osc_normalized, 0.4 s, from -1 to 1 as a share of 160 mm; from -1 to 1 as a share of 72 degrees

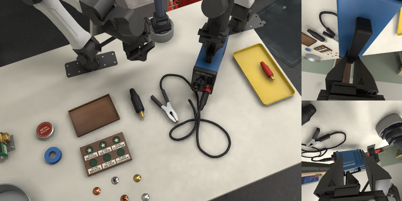R 172 -115 144, 1 61 -79, -99 12 9, 53. L 261 91 175, 42 -30 -86, 58 81 0, 20. Camera 777 -206 971, -45 8 -89, 27 96 -6

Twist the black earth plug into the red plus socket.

[0.000, 0.000, 0.000, 0.000, 0.000, 0.000, -0.41, 0.196, 0.090, -0.006, 0.015, -0.010, 0.394, 0.74]
